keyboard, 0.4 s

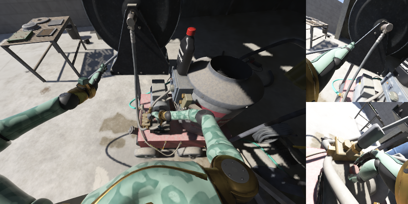R 20 715 342, 0 100 0, -70 0 71, 33, tips 13 17 105, 18 62 105, 4 63 105. L -176 318 362, 82 34 46, 49 0 -87, 24, tips 47 -87 62, 22 -120 81, 3 -129 86. Head -14 54. Camera 1251, 0 82 58, 100 0 0

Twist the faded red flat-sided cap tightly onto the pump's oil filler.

R> f1 s1 e4 x24 thumb 0 2 -1 index 0 -6 0 middle 0 -4 0
